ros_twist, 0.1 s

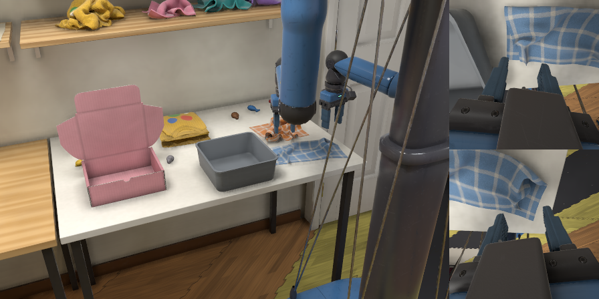R 380 -105 896, 0 -1 -100, 25 -97 1, 55. L 402 74 898, 0 0 -100, -30 -95 0, 46. Base. Camera -831 763 1584, 82 -31 -48, -37 -93 -3

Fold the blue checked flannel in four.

right_twist: {linear: {x: 0.068, y: 0.012, z: -0.025}, angular: {x: 0.00, y: 0.01, z: 0.60}}
right_gripper: {position: 0.050}
left_twist: {linear: {x: 0.063, y: 0.011, z: -0.020}, angular: {x: 0.00, y: 0.02, z: -0.70}}
left_gripper: {position: 0.043}
cmd_vel: {linear: {x: 0.000, y: 0.000}, angular: {z: 0.00}}
